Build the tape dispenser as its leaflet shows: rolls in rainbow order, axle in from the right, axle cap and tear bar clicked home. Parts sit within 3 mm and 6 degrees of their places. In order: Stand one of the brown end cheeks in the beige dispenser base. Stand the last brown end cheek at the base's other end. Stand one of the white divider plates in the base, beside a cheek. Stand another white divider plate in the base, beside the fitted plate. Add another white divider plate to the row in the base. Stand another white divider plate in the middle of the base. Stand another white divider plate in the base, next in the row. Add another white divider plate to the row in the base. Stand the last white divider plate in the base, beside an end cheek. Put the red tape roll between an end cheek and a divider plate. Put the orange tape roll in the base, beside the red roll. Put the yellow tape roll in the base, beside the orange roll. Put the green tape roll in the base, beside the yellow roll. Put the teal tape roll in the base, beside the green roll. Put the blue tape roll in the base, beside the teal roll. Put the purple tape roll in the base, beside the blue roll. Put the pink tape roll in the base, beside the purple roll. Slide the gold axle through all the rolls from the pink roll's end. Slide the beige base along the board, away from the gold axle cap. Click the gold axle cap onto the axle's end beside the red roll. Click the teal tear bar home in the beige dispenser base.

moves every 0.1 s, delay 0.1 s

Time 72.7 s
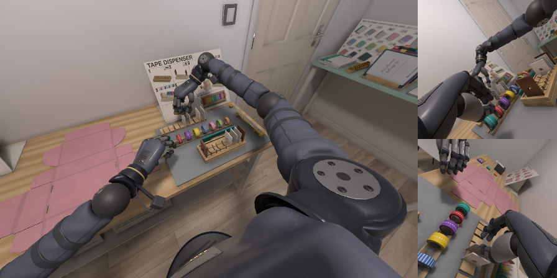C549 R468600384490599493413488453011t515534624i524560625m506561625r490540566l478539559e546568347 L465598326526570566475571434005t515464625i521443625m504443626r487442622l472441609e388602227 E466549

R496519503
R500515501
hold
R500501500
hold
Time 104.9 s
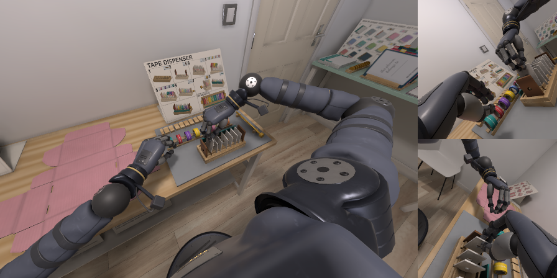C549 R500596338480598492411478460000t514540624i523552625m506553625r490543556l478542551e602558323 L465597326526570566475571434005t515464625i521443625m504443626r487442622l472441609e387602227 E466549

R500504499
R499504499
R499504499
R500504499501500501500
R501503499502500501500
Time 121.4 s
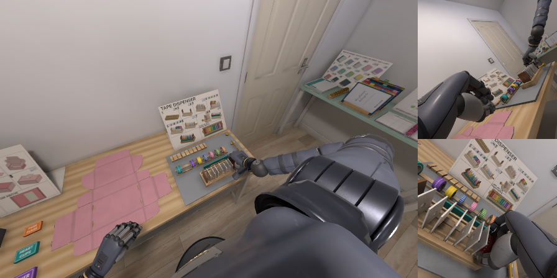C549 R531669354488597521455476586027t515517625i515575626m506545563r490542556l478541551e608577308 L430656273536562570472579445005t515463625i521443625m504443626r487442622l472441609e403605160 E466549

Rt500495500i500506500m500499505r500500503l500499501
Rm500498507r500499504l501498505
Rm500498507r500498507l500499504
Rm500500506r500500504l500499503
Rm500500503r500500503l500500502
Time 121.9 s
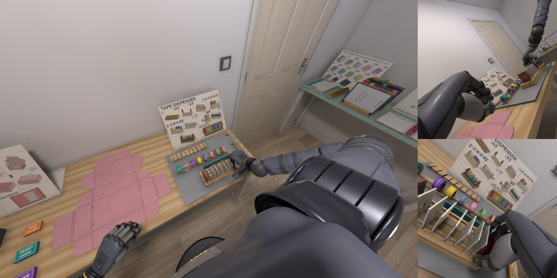C549 R531669354488597521455476586034t515512625i515581626m506542570r490541562l478540555e608577308 L430656273536562570472579445005t515463625i521443625m504443626r487442622l472441609e403605160 E466549

Rm500501504r500500502
Rm500501504r500500502l501500502
Rm500501505r500500502
Rm500501505l501500502
R500500501r500499501
R500492501m499501504r500499501
R500481501l500500501
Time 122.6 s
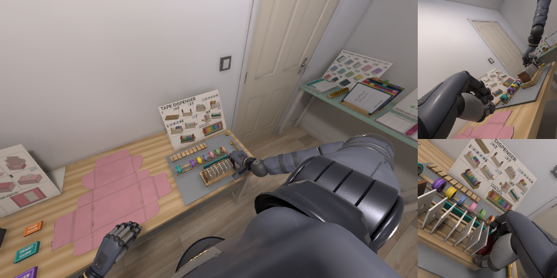C549 R531668354488597521455476586035t515512625i515581626m506544575r490541566l479539559e608575309 L430656273536562570472579445005t515463625i521443625m504443626r487442622l472441609e403605160 E466549

R500473501m500500499
R500471501i500501500
R498473507m500500498
R495478516
R492490530500499500500m500500499
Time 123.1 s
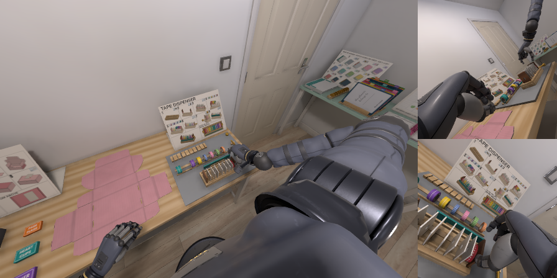C549 R530655356488597521456476586035t515512625i515582626m506544575r490540566l478539560e609564313 L430656273536562570472579445005t515463625i521443625m504443626r487442622l472441609e403605160 E466549

R490503541
R488512545
R487517544501499499500
R488526538
R489534531
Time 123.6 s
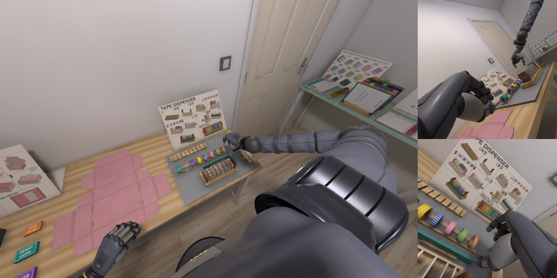C549 R524658379488597521454476585036t515512625i515582626m506544574r490540566l478539560e602581314 L430656273535562570472579445005t515463625i521443625m504443626r487442622l472441609e403605160 E466549

R492536519
R495534509
R499530502e487521497
R500522500
R500512499
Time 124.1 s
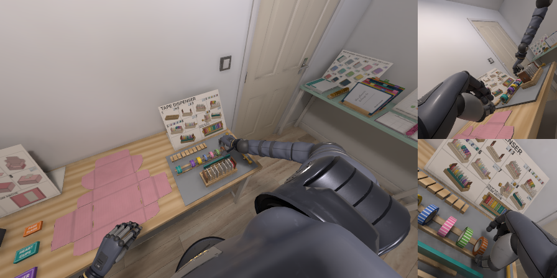C549 R521676387489597521454476585036t515512625i515582626m506544574r490540566l478539560e593595314 L430656273536562570472579445005t515463625i521443625m504443626r487442622l472441609e403605160 E466549

hold
hold
hold
R501499501
R501499501500501500500t500504500i500496500
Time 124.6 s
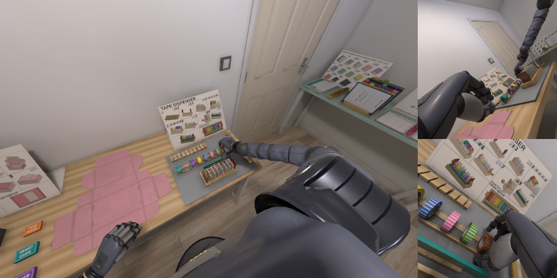C549 R521678386489597521454476585036t515512625i515582626m506544574r490540566l478539560e593596314 L430656273536562570472579445005t515463625i521443625m504443626r487442622l472441609e403605160 E466549

Rt500505500i500495500
R500500500i500495500
Rt500504500i500494500
Rt500504500i500494500
Rt500504500i500494500
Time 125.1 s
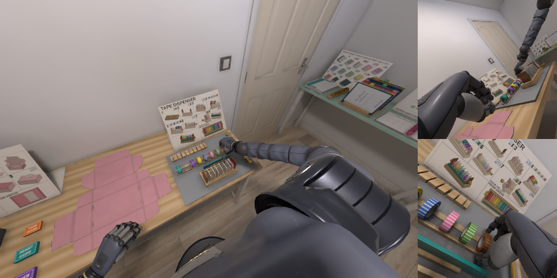C549 R521678387489597521455476586026t515518625i515574626m506544574r490540566l478539560e593596314 L430656273536562570472579445005t515463625i521443625m504443626r487442622l472441609e403605160 E466549

Rt500501500i500497500
Rt500505499i501494499m500500499r500500499l500500499
Rt500510498i501490498m500500497r500500497l500500497
Rt501512498i502488497l501500497
R500498500i501489498m500500497r500500497
R500488500t501513498i501487498m500500497r500500497l501501498
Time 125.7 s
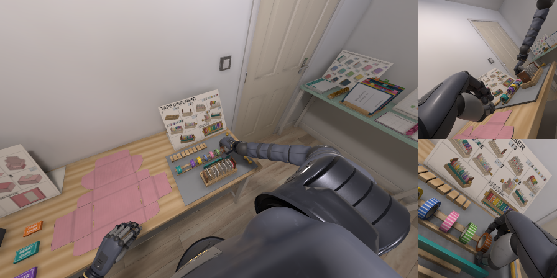C549 R521678387489597521455476586024t515518624i515572626m506544572r490540564l478539557e593596314 L430656273536562570472579445005t515463625i521443625m504443626r487442622l472441609e403605160 E466549

R500475499m500500497l501501498
R500464494501500499500m500500497r500500497l500500498
R499459487502500496500m500500497r500501497l500500498
R497466472504500492500
R496477459505500489500m500500497r500501497l500501498
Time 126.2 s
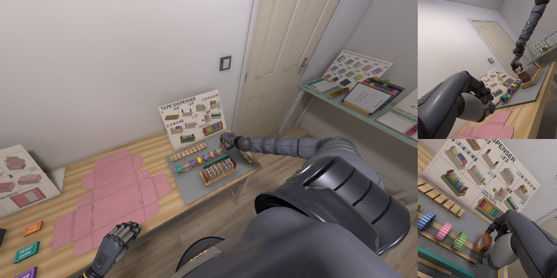C549 R521661383493597524454475585024t515518624i515572626m506544567r490541559l479540554e600584315 L430656273536562570472579445005t515463625i521443625m504443626r487442622l472441609e403605160 E466549

R497485454506500489500e507493496
R501490454505500490500
R505496460503501492500m500501498r500501499l500501499
R508500466502501495500
R510502472501500498500
